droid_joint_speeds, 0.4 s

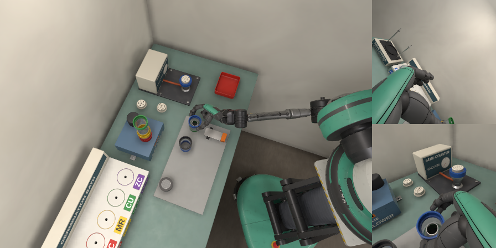R joints -20 21 14 113 -12 -50 105, 434 -448 75, 69 11 -72, 16 -99 0, 58, tips 15 9 125, 24 83 126, 6 83 126, -10 41 66, -21 40 59. L joints 11 28 6 137 56 -56 87, 462 121 453, 28 -96 -2, -95 -28 13, 96, tips 15 12 123, 21 -106 124, 4 -106 125, -13 -107 122, -28 -104 102. Torso joints 311. Camera 568 38 1199, -7 -39 -92, -98 19 0

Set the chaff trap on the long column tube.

[0.01, 0.00, -0.01, -0.01, -0.01, 0.00, 0.00, 0.61, 0.000, 0.030, -0.005, -0.002, -0.013, -0.002, 0.000, -0.016, -0.004, 0.000, 0.000, -0.005, 0.001, 0.000, -0.007, 0.00, 0.00, 0.00, 0.00, 0.00, 0.00, 0.00, 0.00, 0.000, 0.000, 0.000, 0.000, 0.000, 0.000, 0.000, 0.000, 0.000, 0.000, 0.000, 0.000, 0.000, 0.000, 0.000, 0.000]
